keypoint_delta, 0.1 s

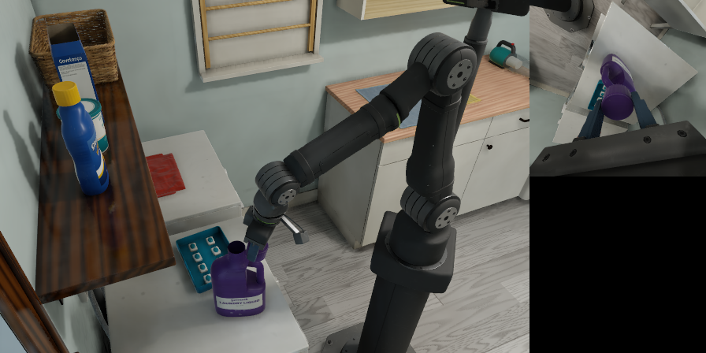R -20 752 669, -20 97 12, -39 3 -92, 49. Camera 1779, 0 63 78, 100 0 0

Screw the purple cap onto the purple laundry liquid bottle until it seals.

R497501504487498497504501512
